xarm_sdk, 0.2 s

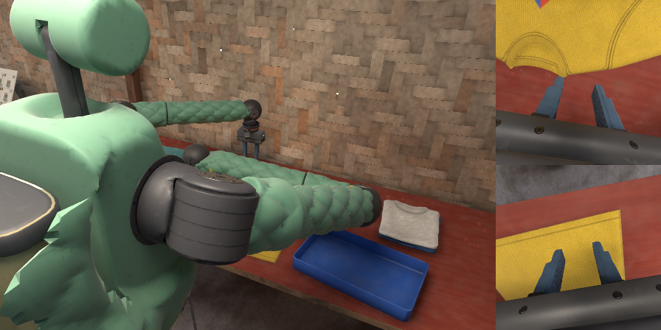R 513 92 895, 1 0 -100, -7 100 0, 40. L 949 122 898, 0 0 -100, -7 100 0, 40. Base. Camera -312 -506 1644, 78 40 -49, 45 -89 0
right.set_servo_cartesian([513.0, 92.0, 895.2, -179.8, 0.4, -176.0])
right.set_gripper_position(307)
left.set_servo_cartesian([949.2, 122.2, 898.0, -179.9, 0.2, -176.2])
left.set_gripper_position(310)
base.move(0.0, 0.0, 0.0)

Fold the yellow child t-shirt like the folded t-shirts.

right.set_servo_cartesian([514.1, 92.8, 876.8, -179.8, 0.4, -176.0])
left.set_servo_cartesian([949.4, 122.4, 879.1, -179.9, 0.2, -176.2])
